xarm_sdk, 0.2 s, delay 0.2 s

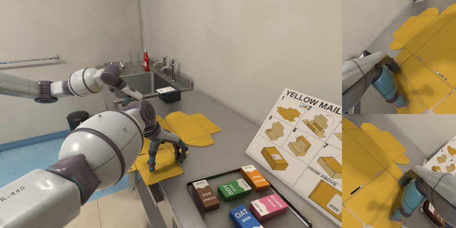R 786 -215 25, -8 -9 -99, 98 18 -9, 99, tips 22 -2 153, 30 117 155, 6 118 154. L 786 238 25, -7 9 -99, -98 17 9, 99, tips 22 2 153, 30 -117 154, 6 -118 154. Base. Camera 579 -737 523, 36 81 -46, 91 -41 -2
right.set_servo_cartesian([785.6, -214.9, 25.5, -174.8, 4.1, 100.7])
right.set_gripper_position(708)
right.move_thumb(21.6, -2.0, 153.0)
right.move_index(29.6, 117.2, 154.6)
right.move_middle(5.9, 117.8, 154.4)
left.set_servo_cartesian([786.0, 238.3, 25.4, 175.0, 4.5, -100.4])
left.set_gripper_position(708)
left.move_thumb(21.5, 2.0, 153.0)
left.move_index(30.1, -117.2, 154.4)
left.move_middle(5.9, -117.9, 154.4)
base.move(0.0, 0.0, 0.0)

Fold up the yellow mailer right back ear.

right.set_servo_cartesian([782.1, -215.6, 22.7, -174.0, 4.2, 100.8])
right.set_gripper_position(701)
right.move_thumb(21.3, -2.1, 153.1)
right.move_index(30.6, 115.6, 155.0)
right.move_middle(5.9, 117.1, 154.4)
left.set_servo_cartesian([781.5, 238.8, 22.5, 174.1, 4.5, -100.6])
left.set_gripper_position(704)
left.move_thumb(21.2, 2.0, 153.1)
left.move_index(29.2, -116.1, 155.5)
left.move_middle(5.8, -117.3, 154.4)
